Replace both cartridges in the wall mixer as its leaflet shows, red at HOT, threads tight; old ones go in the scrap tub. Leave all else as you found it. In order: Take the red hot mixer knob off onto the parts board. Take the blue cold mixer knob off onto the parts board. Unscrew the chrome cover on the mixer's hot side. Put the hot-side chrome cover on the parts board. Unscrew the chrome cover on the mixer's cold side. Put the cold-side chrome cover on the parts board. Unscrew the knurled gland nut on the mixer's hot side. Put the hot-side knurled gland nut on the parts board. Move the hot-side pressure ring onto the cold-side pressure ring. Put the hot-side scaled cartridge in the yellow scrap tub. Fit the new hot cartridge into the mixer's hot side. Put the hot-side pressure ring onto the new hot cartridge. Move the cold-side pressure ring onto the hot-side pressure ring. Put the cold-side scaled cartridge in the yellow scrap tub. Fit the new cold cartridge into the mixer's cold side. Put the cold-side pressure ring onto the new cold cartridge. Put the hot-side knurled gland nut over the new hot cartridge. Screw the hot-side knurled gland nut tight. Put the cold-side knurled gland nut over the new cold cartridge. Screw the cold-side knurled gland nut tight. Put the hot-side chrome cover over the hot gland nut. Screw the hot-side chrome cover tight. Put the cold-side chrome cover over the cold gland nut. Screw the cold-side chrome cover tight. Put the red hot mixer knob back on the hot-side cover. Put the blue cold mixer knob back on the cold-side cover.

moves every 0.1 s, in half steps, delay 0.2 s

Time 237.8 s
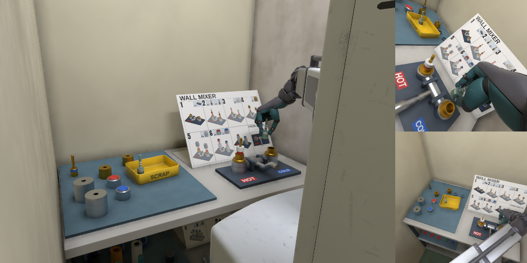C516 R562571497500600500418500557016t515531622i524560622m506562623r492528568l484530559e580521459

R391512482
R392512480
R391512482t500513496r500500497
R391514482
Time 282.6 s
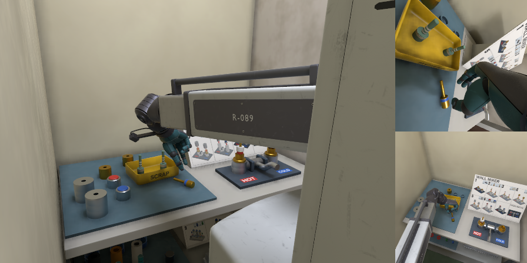C516 R491590458545588484511513599036t515522622i523573623m507573623r492532578l482532570e486537419

R498510499502532482500
R499508497503534483500
R501508498503534483500
R501508498502532482500
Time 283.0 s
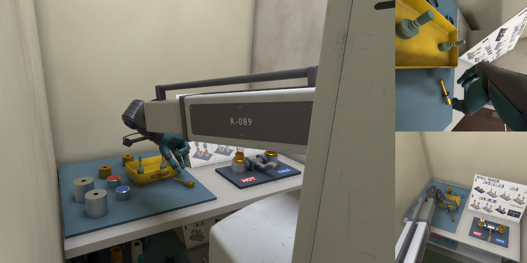C516 R490592457551582473539507592036t515522622i523573623m507573623r492532578l482532570e473543426

R500506500500526486500
R500506500501518491500
R502504501500510496500
hold
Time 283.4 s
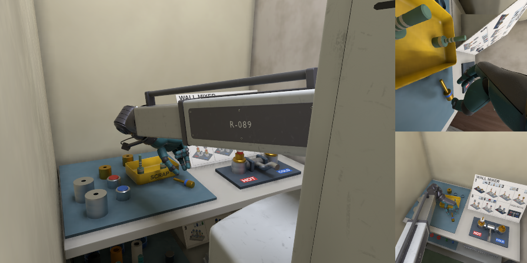C516 R490593456552577464555501583036t515522622i523573623m507573623r492532578l482532570e468546430

hold
R506504499500498500500
R509510496500496500500
R516516493500496500500
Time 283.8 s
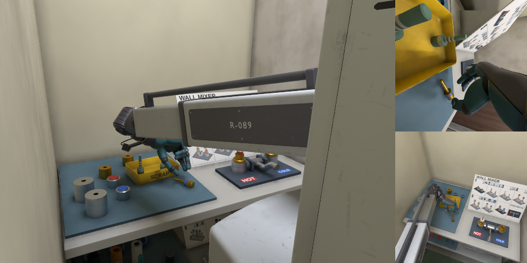C516 R490594456552577463558500582036t515522622i523573623m507573623r492532578l482532570e467548432

R517522492500496500500
R517524492
R516524493t500502500i500499500m500497499
R515524495t500504500i500496500m500496499
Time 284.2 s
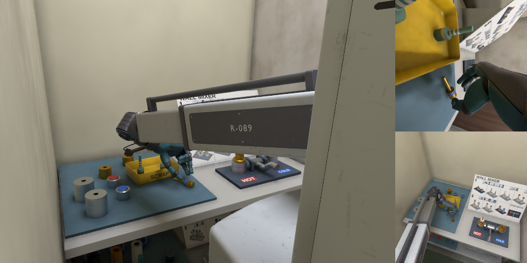C516 R494598454554577465555500583036t515522622i523573623m507573623r492532578l482532570e470551429

R513522494t501505499i500499500r500499499
R510516495t500501500m500499500
R507508497i500501500m500501500
R504504500t500504500i500497500m499499500r500500499
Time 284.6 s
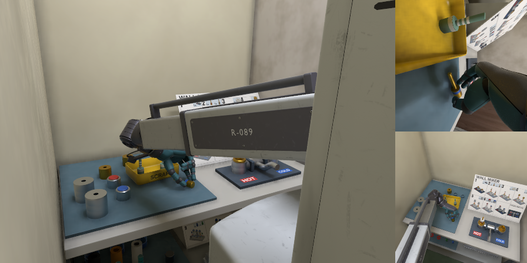C516 R496602452554577465555500584029t515526621i523571623m507569622r492531578l482532570e472555427

Rt501509498i500494499m499496499r500499496l501500497
Rt501510497m499495499l502499496
Rt501511497i500493499m500494499r500499496
Rm500495499r500499496l502499496
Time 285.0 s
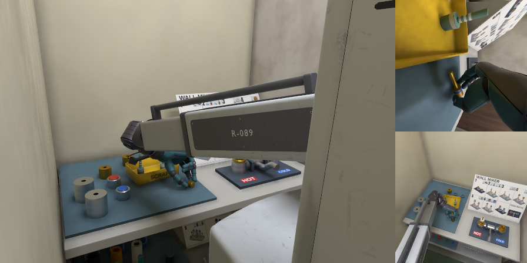C516 R497603452554577465555500583023t515530621i523569623m506568622r492531577l482532569e473555427

Ri500494499r500499496l501499496
Rt500507498i499493499m500495499r500499496
Rr500499496l501499496
Rt500508498r500499496l501500497
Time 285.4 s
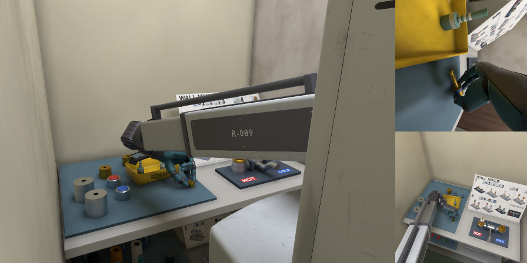C516 R497603452554577465555500583018t516533620i523567622m506565622r492529572l484530563e473555427

Ri500493499m500495499r500499496
Rt501509497m500495498r500499496l500501498
Rr500500496
hold
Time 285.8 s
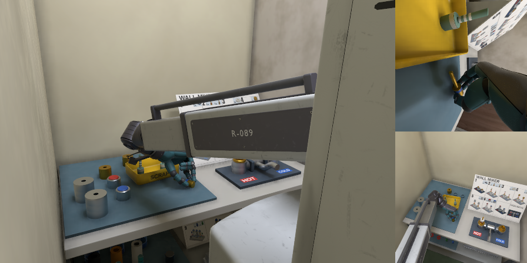C516 R497603452554577465555500583017t515533621i523566623m506565622r492528568l484530559e473555427

Rt501510497i499493499m500494499r500500497l500501499
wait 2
R502498501t502510497m500495498r500501498
R502496501
R502494501t502509497m500496498
R501488503t501507498i500495499m500498499r499500498
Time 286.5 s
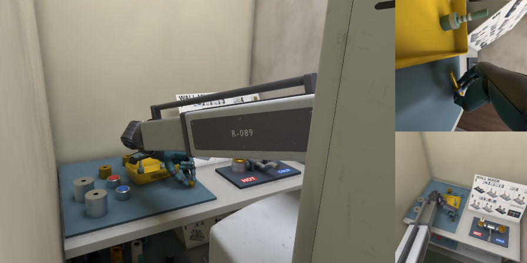C516 R497602452554577465555500583017t516533621i523565623m506564623r492528565l483531557e473555427

R501480503
R502476501t500507498
R502472501t500508498i499495499
R501472503500496504500t501509497i499494499m500497499
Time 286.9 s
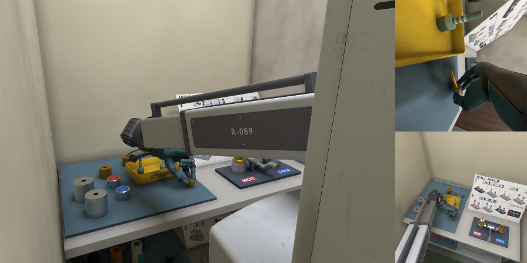C516 R497600452554577465555500583017t516533621i524566623m506564622r492529564l483531557e473553427

R500480504499492513500t501511497m500496499
R501488506498488522500t501511496i499493498
R503494507499484528500t501512496i499492498m500494498
R504496505500482531500i498491498
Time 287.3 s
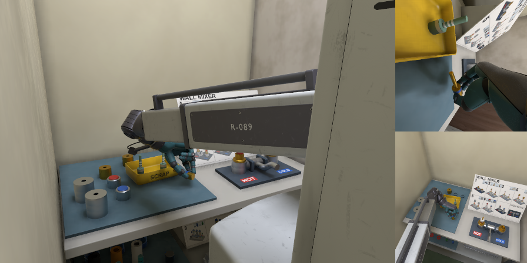C516 R496595452551579466553502585017t516533621i524566623m506564622r492529564l483531557e475547426

R504498505499482532500
R503498507499482532500
R503498507499482532500
R503498507499484532500
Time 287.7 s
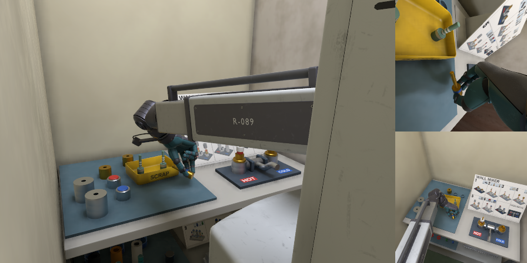C516 R496595453537588471540513591016t516533621i524565623m507563622r492529564l483531557e485541423

R505498508501484533500
R505498508501482533500
R505500508499482532500
R504500509499482532500
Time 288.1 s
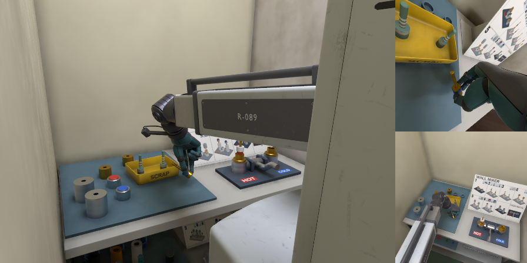C516 R496595455520595474524521595016t516533621i523565623m507563622r492529564l483531557e497537421

R504500509499482532500
R503498507499482532500
R503500507499484532500t502513496
R505500508501484533500
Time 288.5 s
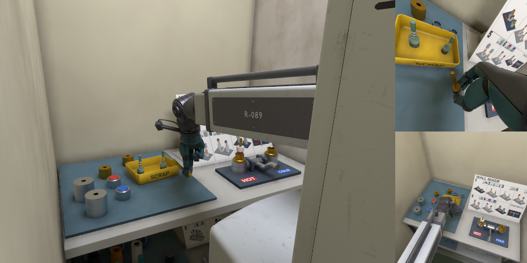C516 R496595456499597474504526597016t516533621i523565623m507563622r492529564l483531557e512535420

R504502509500482535500
R505502508498482534500
R504502509499482532500
R504502509499482532500
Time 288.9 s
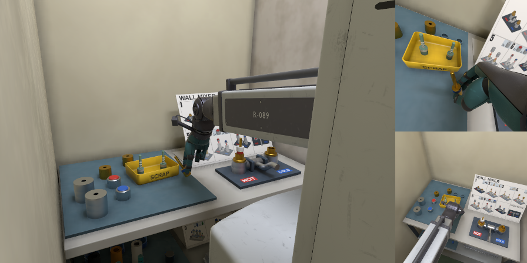C516 R495594457481595473487525596016t516533621i523565623m507563622r492529564l483531557e521537422

R504502509499482532500
R504502509499484532500
R502502508499484532500
R502504508497482531500
